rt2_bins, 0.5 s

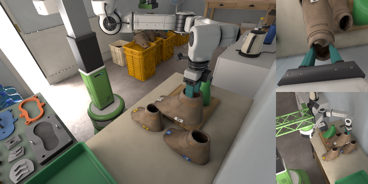R 814 -2 313, 1 1 -100, 0 100 1, 46. Base. Camera 987 -451 701, -58 51 -63, 71 70 -9

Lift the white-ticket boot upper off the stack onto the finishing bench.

0 153 40 111 129 126 126 115 128 128 128
